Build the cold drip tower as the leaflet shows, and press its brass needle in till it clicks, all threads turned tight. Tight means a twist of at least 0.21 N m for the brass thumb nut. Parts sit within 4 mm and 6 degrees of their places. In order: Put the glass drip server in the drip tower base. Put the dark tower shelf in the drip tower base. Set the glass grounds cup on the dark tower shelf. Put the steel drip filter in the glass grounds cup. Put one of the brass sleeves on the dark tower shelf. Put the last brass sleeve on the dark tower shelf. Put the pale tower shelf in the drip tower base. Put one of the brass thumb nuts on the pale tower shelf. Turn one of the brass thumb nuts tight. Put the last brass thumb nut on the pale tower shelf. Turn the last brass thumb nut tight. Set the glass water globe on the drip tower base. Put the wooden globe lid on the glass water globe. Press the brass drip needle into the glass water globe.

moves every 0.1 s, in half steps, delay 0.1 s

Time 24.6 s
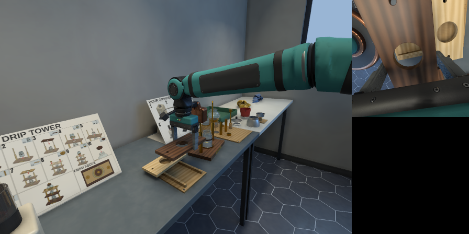C516 R505567401500600500427500568095

R513356518500498500500
R526366541500496500500
R544388569500492500500
R557410592500492500500
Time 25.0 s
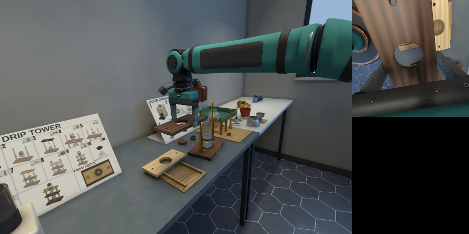C516 R507545404500600500426500567095

R567440609500490500500
R574462620501490499500
R576482625501488499500
R579490628501488499500
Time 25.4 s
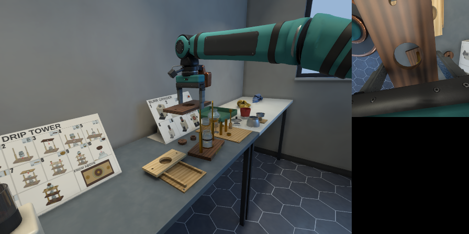C516 R516536420500600499423500563095

R579496628501488499500
R580498627501488499500
R578500624501490499500
R572498618501490501500
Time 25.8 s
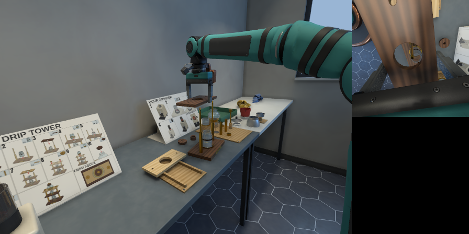C516 R528535440500600499419500558095

R562498601501492501500
R550500579500492500500
R533506548
R519514526
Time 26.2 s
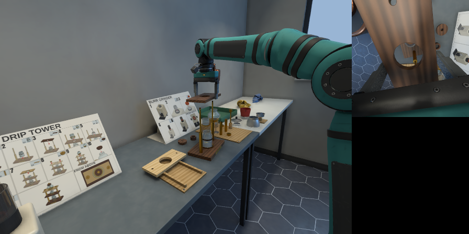C516 R538535455499600499416500555095

R508512509
hold
R501502499
hold
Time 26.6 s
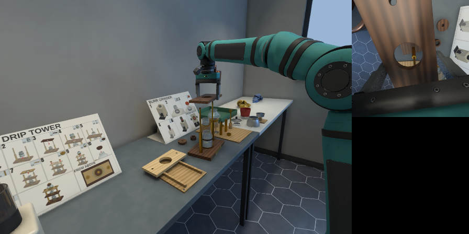C516 R539537458500600499416500554095

hold
hold
R500510497
R500524497
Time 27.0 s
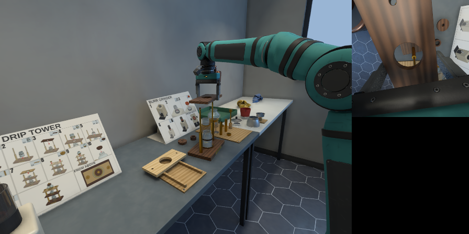C516 R539538458500600499416500554095

R500534497
R500538497
R500542497
R502550496
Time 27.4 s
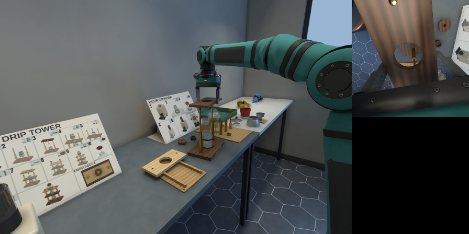C516 R539544458500600499416501554095

R500568497501500501500
R500582497
R500592497
R500596497
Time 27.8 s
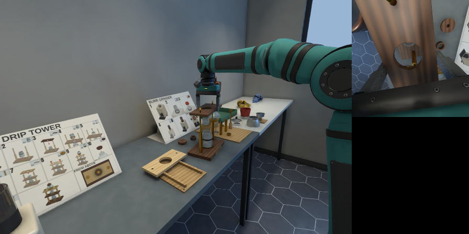C516 R539556458500600500416500554095

R500596497
R500592497
R502576496
R502556496
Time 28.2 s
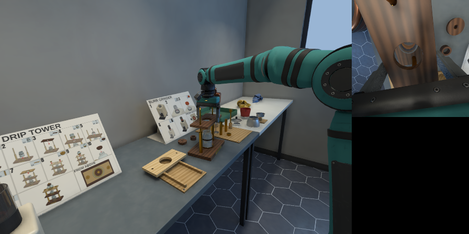C516 R539570458500600500416500554095

R500532497
R500514497
R500504497
hold
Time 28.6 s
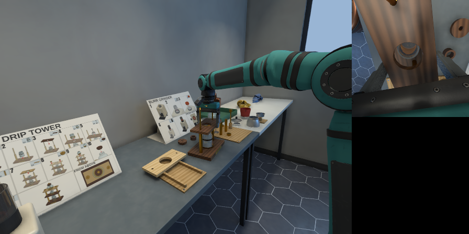C516 R539574458499600499416500554095

hold
hold
R500496497500500500500
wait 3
R500496497500500500515
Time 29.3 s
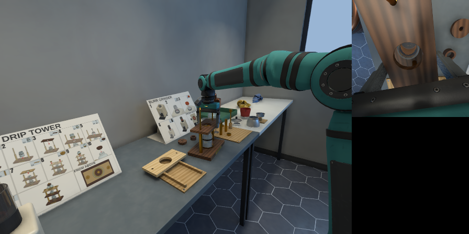C516 R539575458499600499416500554095

hold
hold
hold
hold
R501480499503500500500
